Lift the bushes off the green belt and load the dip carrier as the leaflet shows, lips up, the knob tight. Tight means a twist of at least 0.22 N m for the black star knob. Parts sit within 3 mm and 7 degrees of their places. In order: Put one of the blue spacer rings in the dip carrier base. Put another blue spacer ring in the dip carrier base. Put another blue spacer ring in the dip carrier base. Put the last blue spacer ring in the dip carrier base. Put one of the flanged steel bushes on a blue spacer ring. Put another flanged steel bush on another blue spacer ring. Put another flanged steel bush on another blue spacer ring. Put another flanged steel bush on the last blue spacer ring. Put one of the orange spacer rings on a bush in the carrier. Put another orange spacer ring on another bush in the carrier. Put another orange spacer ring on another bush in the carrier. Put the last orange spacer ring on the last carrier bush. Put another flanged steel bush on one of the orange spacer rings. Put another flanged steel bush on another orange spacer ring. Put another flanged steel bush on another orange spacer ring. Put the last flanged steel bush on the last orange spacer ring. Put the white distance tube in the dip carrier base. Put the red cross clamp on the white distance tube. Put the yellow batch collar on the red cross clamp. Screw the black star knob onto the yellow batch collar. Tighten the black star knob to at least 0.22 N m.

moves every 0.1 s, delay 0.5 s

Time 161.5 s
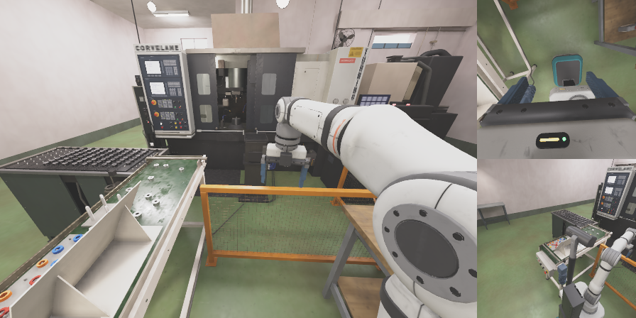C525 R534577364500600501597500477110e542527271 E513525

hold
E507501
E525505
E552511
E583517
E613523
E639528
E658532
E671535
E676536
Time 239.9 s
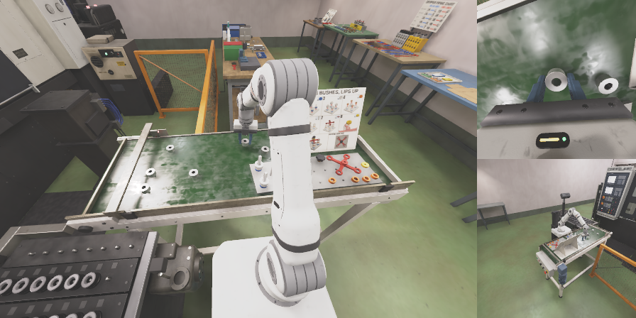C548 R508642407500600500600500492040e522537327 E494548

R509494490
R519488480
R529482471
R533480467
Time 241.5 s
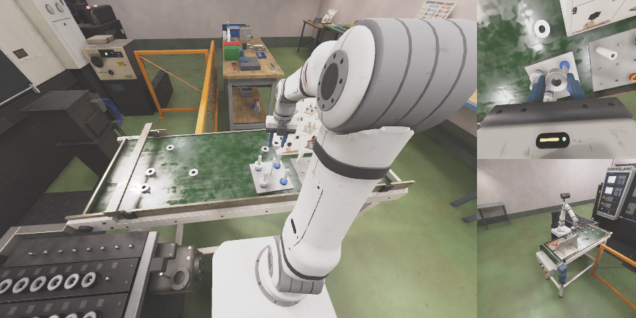C548 R541620373500600500600500491040e534520290 E494548

hold
R500503500
R501507500
R501510500
R501512500
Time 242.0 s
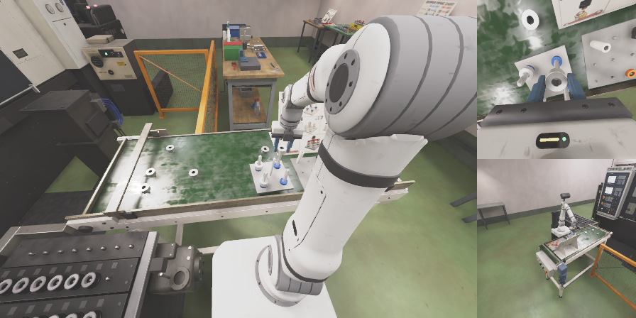C548 R544622370500600500600500491040e535520289 E494548

R500518500
R500525500
R500531500
R500533499
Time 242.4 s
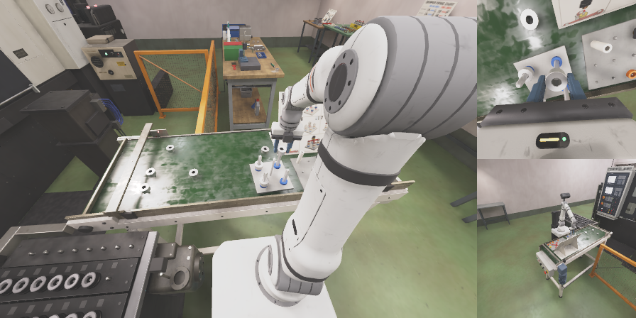C548 R544624370500600500600500491040e535520290 E494548

R500529499
R500522499500500500514
R500512499
hold
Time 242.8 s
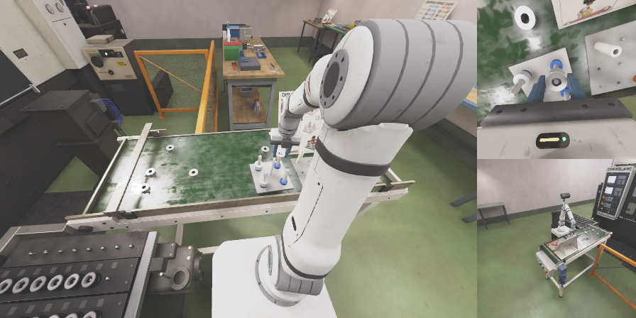C548 R544634370500600500600500491040e536521295 E494548

hold
R500499500
hold
hold
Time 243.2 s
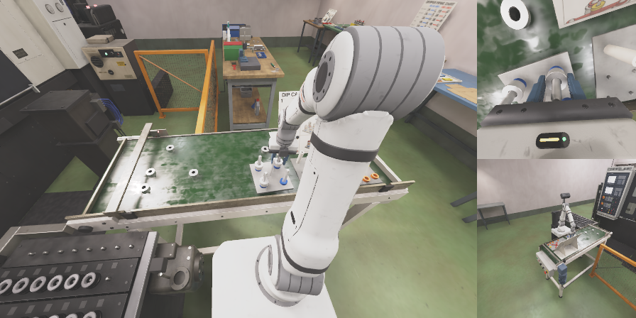C548 R544644370500600500600500491041e536523301 E494548

hold
R500486500
R500471500
R500457501501500500500
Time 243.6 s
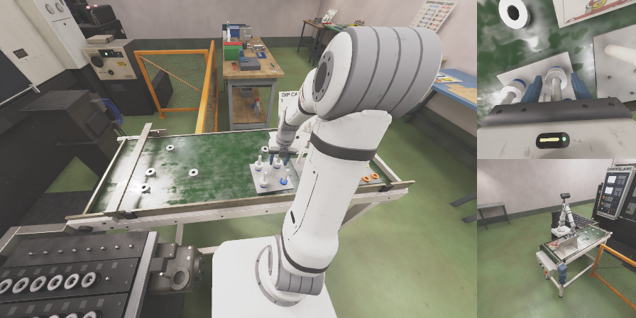C548 R544644370500600500600500491054e536523301 E494548

R498454504501501500500
R493464519503506500500
R487482533506510499500
R484505542507512499500
R483521543507513499500
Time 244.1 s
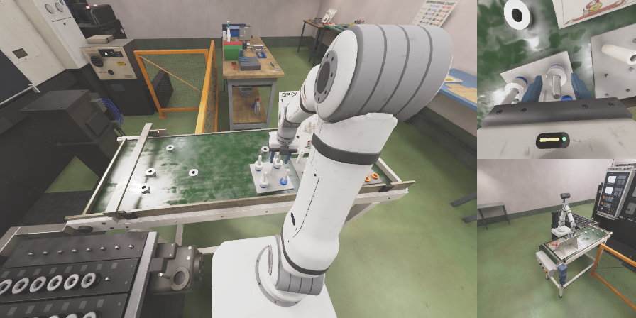C548 R544636370500600500600500491054e536521295 E494548

R484530541507513498500
R485532538507512498500
R489529529506509498500
R493524518504505499500
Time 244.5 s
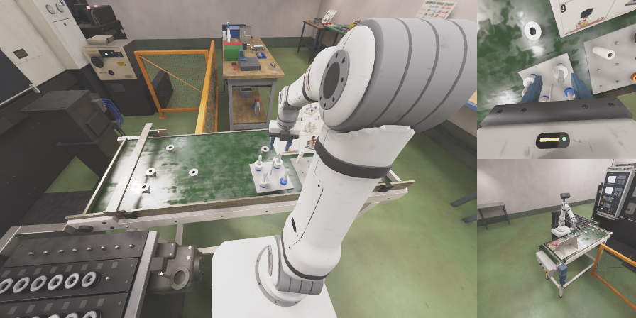C548 R541624379501600506598500482054e534522296 E494548

R497514508
R499505503501501500500
hold
hold
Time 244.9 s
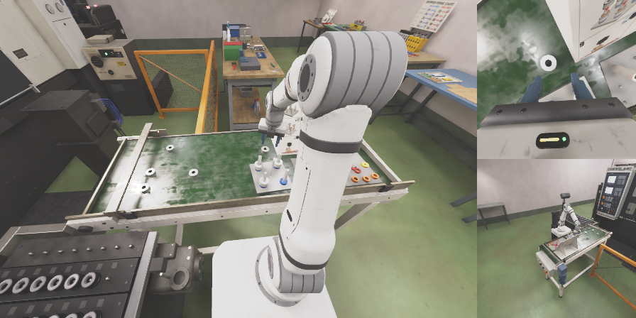C548 R535636395505599514594500466054e532527311 E494548

hold
R500510499
R500521499
R500525500
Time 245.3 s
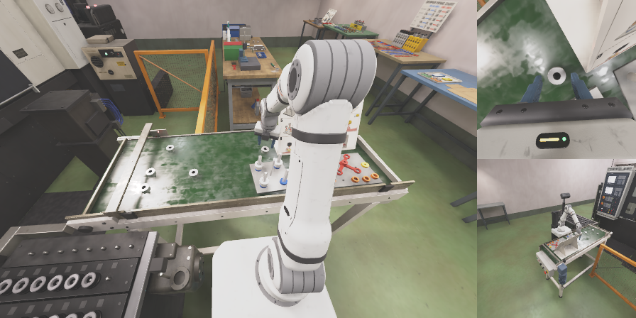C548 R534641398507599516593500462054e532528314 E494548

R500520500
R500511499
hold
hold
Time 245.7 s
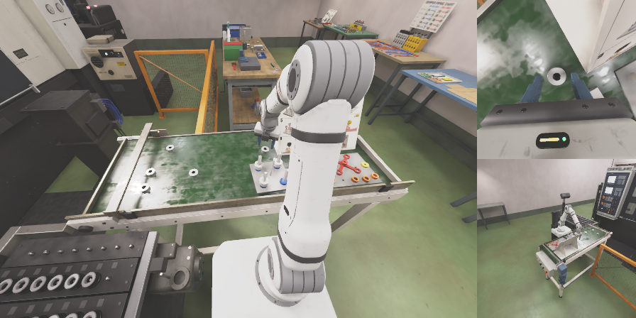C548 R534644398507598516593500462054e532529316 E494548

R500500500500500500460
R500500500500500500460
R500500500500500500460
R500499500500500500460
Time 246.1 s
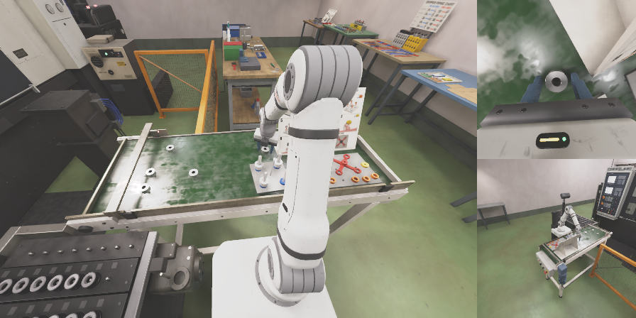C548 R534650398507599516593500462054e531531319 E494548

R500499500500500500490
R500499500500500500490
R500497500500500500490
R500486500
R500474500
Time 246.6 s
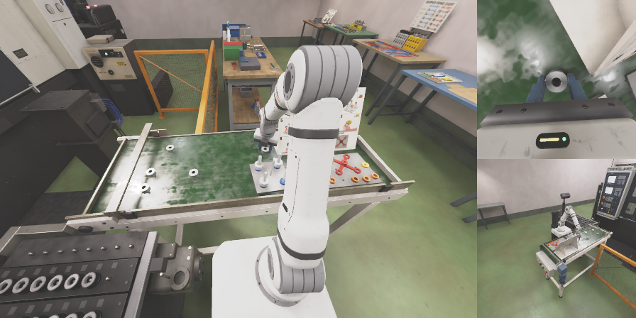C548 R534650398507599516593500462040e531531319 E494548

R500466500
R500467500
R500478500
R500491500
hold
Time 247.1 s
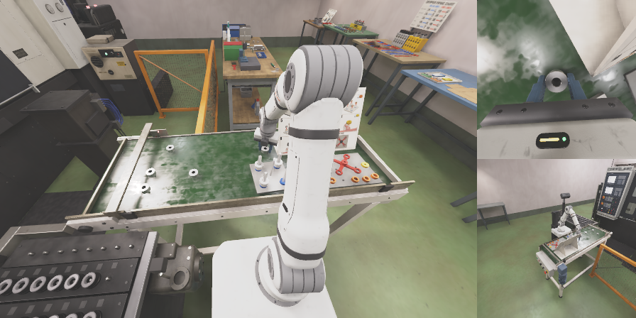C548 R534647398507599516593500462040e532530316 E494548

hold
hold
R503491490501496500500
R506481480500492500500
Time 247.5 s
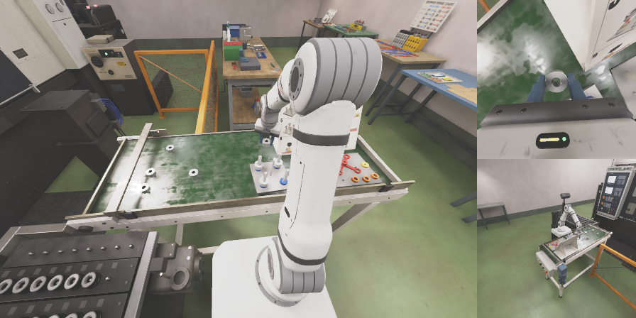C548 R534636398507599516593500462040e532527312 E494548

R509471469500488500500
R511468465500486500500
R511468462500485500500
R511469460500484500500
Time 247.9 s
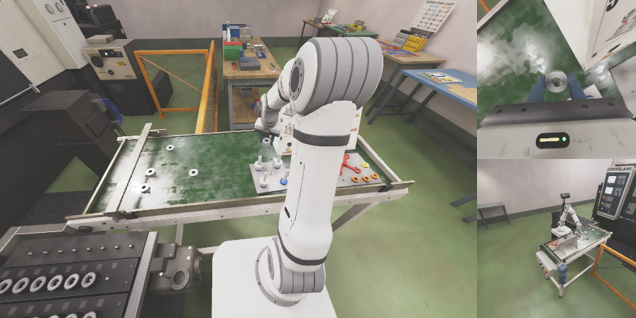C548 R534636398507599516593500463040e532527310 E494548

R512473457499483500500
R513478456499483500500
R513485455499482500500
R513493455499482500500
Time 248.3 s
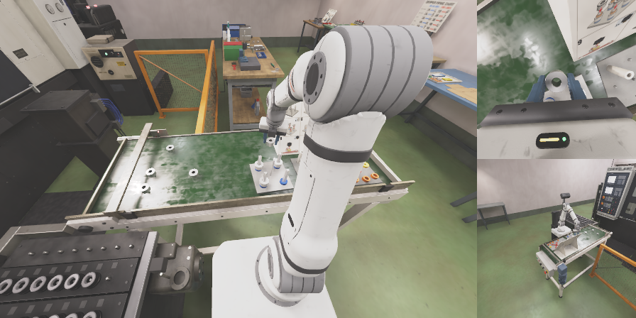C548 R537625386504598518598500479040e533521292 E494548

R512503456499483500500
R512512459500484500500
R509518469500488500500
R505519481500493500500
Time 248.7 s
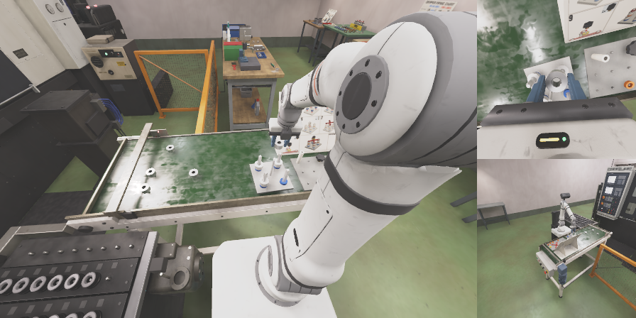C548 R542615369499598518600500503040e533518272 E494548

R502513492499497500500
hold
hold
hold
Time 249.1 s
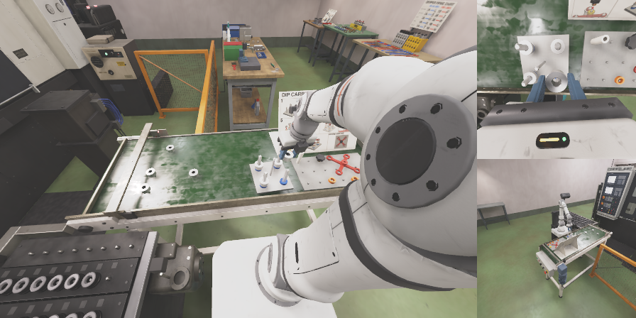C548 R547617352495598518597500526040e531518260 E494548

hold
R500505500
R500512500
R501518501
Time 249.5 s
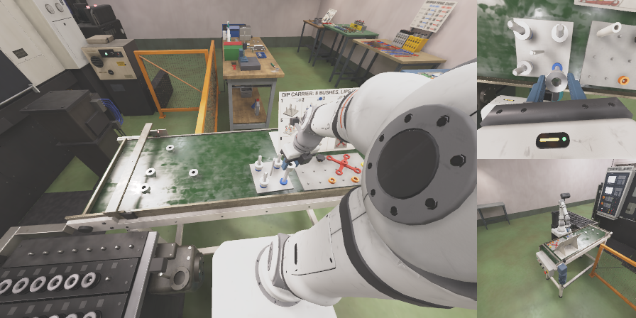C548 R548622348494598517595500530040e531518260 E494548

R501522501
R500530500
R500537499
R500535499
R500527499500500500515
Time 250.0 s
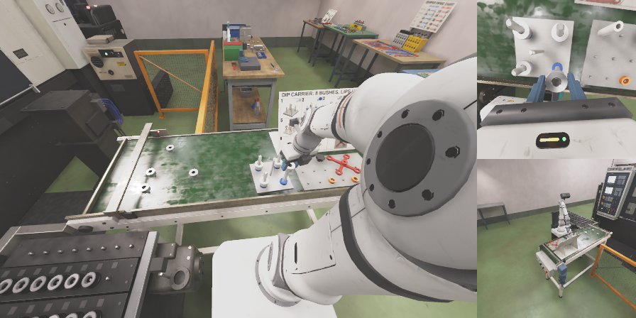C548 R548625349494598517595500530040e531518264 E494548

R500514499500500500514
hold
R500500500
hold
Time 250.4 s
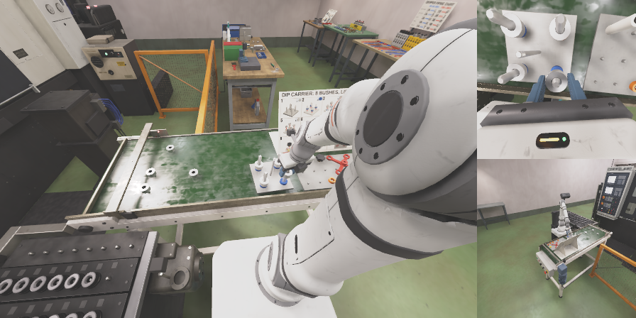C548 R548638349494598516595500530040e534518274 E494548

hold
hold
hold
R500485500
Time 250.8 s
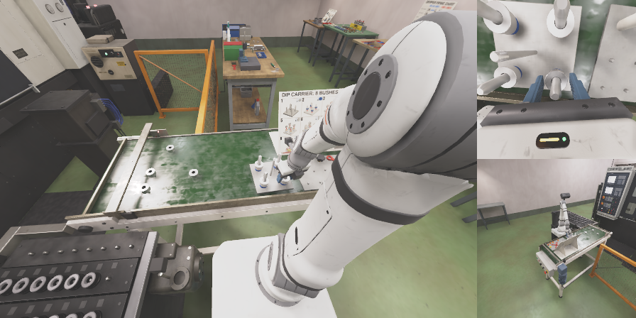C548 R548643349494598516595500530054e535518277 E494548

R500470500
R501456500
R505453500500500499488
R520461501498503499500
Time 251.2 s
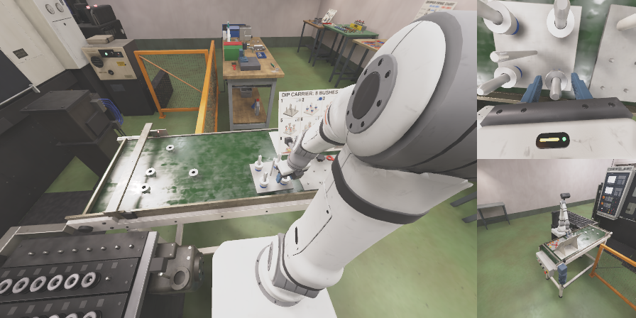C548 R548643349494598516595500530054e535518277 E494548

R536476501496505499500
R548494502495507499500
R552507503495507499500
R552516502495507499500
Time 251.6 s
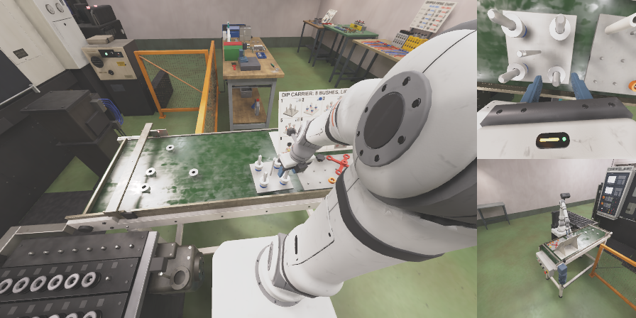C548 R549628349495598517595500530052e532518265 E494548

R552521502495507499500
R551523502495507499500
R551523501495507498500
R550523501495506498500
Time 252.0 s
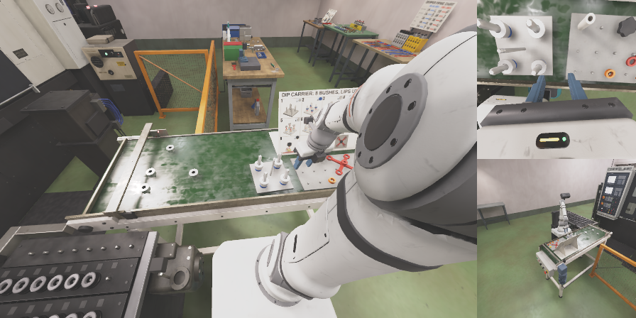C548 R565623349497599512598500522042e533518270 E494548

R547524501496506499500
R536523501497505499500
R523521501498503499500
R511513500
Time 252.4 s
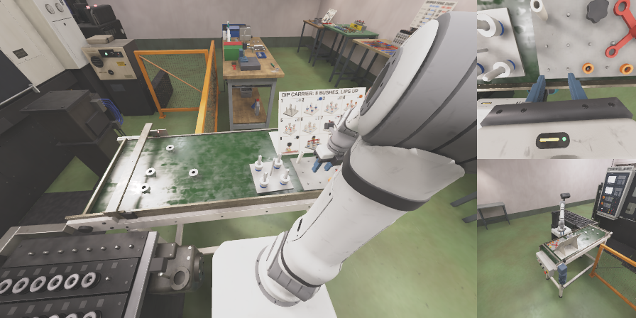C548 R586631350499600505599501512042e543520284 E494548

R504506500
R501501500500501500500
hold
hold
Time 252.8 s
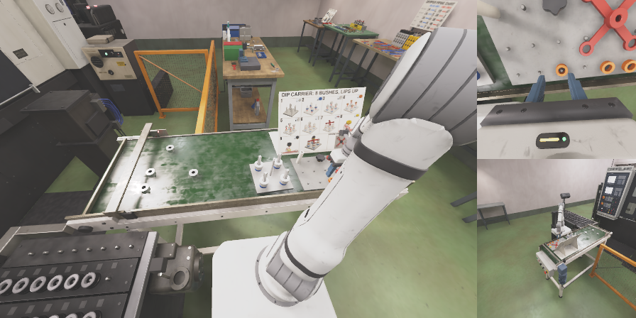C548 R601640350499600500600501506042e554524294 E494548

R500509500
R500517499
R500520499
R500516500
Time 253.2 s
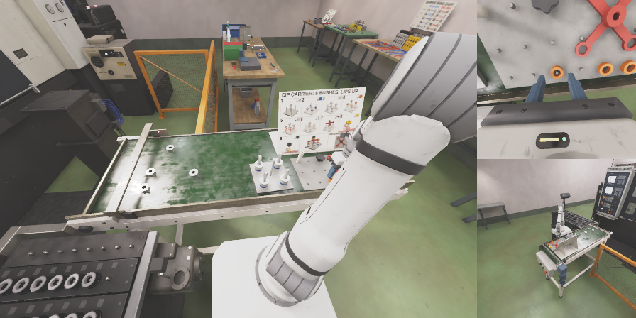C548 R602641350499600500600501505042e555524296 E494548

R500509500
R500504500
hold
R500500500500500499460
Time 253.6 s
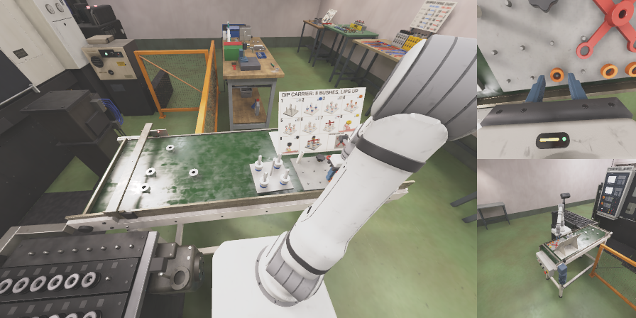C548 R602647350499600500600501505042e557525298 E494548

R500499500500500499460
R500499500500500500460
R500499500500500500460
R500500500
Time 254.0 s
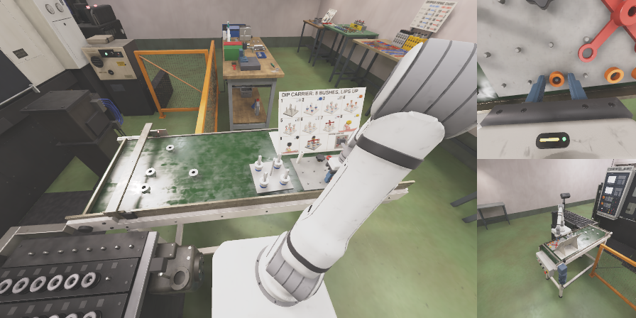C548 R602649350499600500600501505042e559526300 E494548

hold
R500498500
R500487500
R500474500
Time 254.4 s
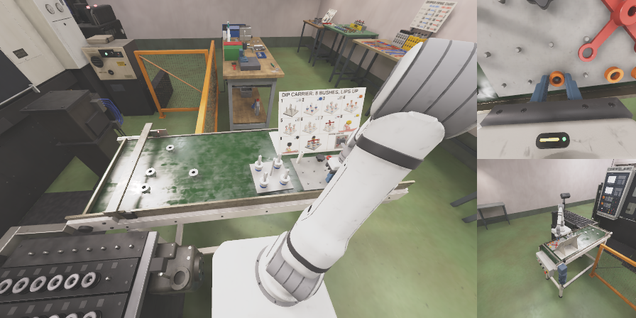C548 R602649350500600500600500505027e558526299 E494548

R500466499
R500468500
R500480500
hold
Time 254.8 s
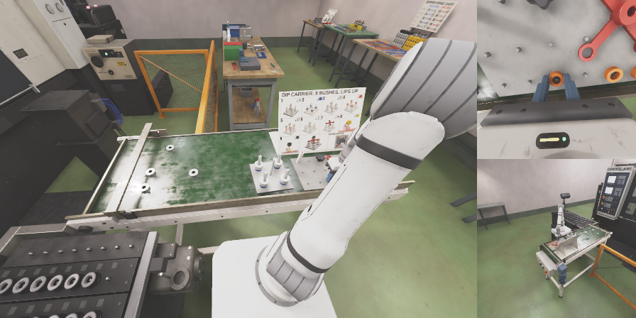C548 R602648350500600500600500505027e557526298 E494548

hold
hold
R485494503
R469488507
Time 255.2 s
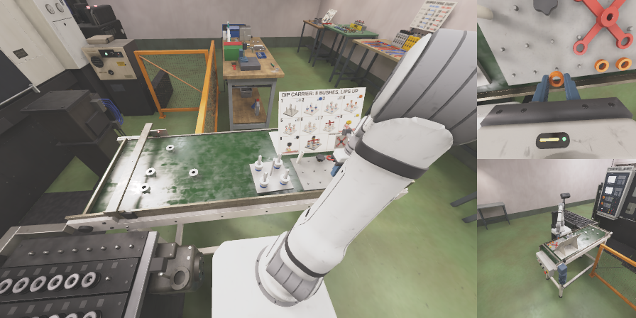C548 R602636350500600500600500505027e553523293 E494548

R454483510
R448482511
R445481511500499501500
R444480512
R444480512
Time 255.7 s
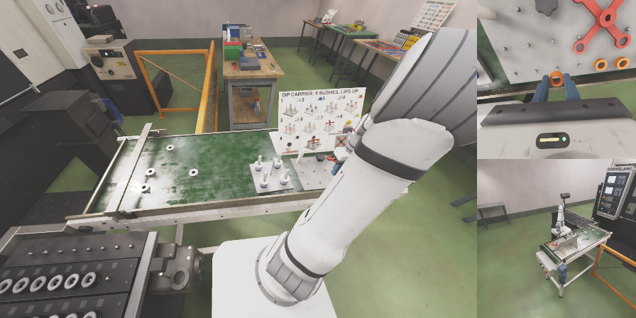C548 R598634351500600500600500505027e549522291 E494548

R445480512
R445480512
R444481512
R443483512
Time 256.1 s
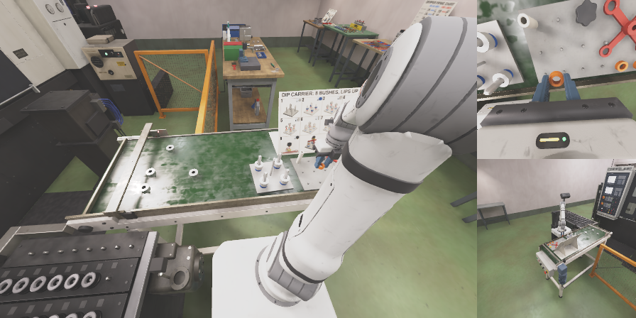C548 R577627356501600500600499506027e540519284 E494548

R443488512
R443499512
R446511512
R458520510500499501500
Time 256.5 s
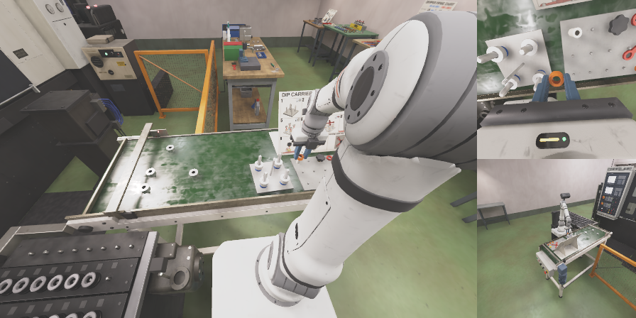C548 R555619360501600500600499506027e535518279 E494548

R473522506
R488515503
R496506501
hold
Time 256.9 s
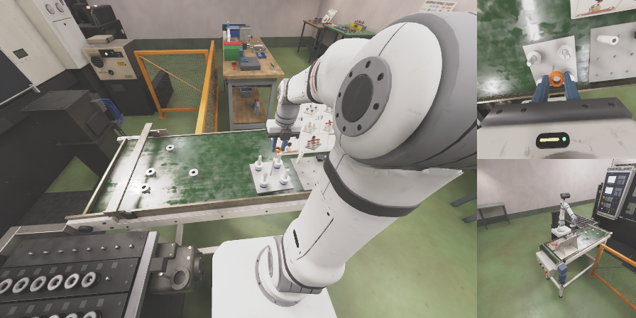C548 R532616365500600500600500506027e532519282 E494548

hold
hold
R500504500
R499508499
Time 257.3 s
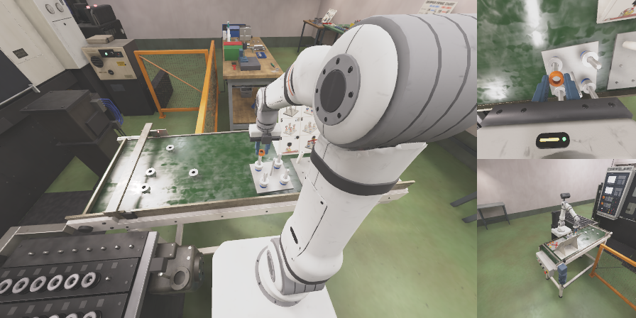C548 R523623367500600500600500507027e531519286 E494548

R499512499
R499514499
R500521499
R500527500
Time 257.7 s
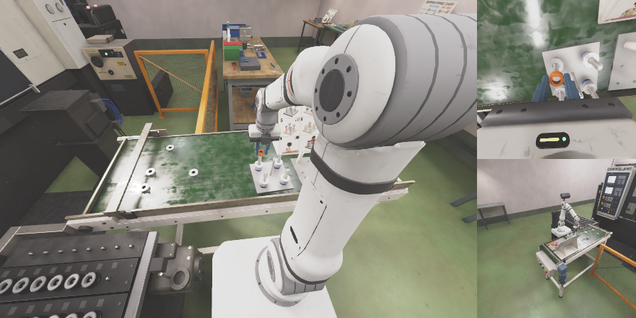C548 R522623367500600500600500507027e531519287 E494548

R500528500
R500523500500500500515
R500513499
hold
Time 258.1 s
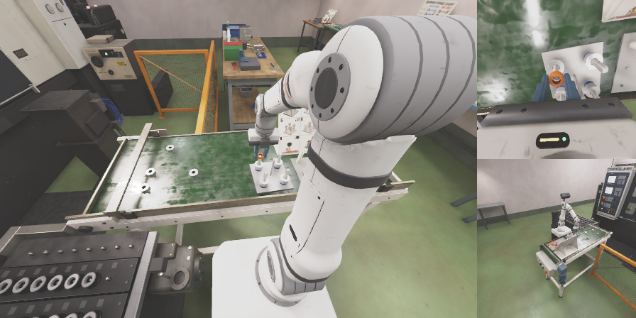C548 R522629367500600500600500507027e531520290 E494548

hold
hold
hold
R500485501
